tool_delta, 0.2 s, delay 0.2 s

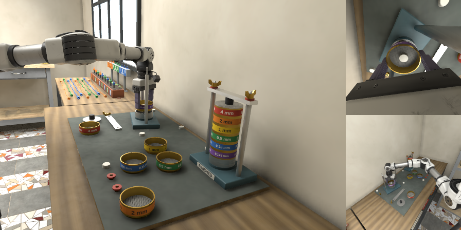R -117 303 1092, 0 100 1, -56 0 -83, 80. Base. Camera 1264, 2 30 95, 100 -5 0

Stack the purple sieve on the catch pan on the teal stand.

R501501513500500500490
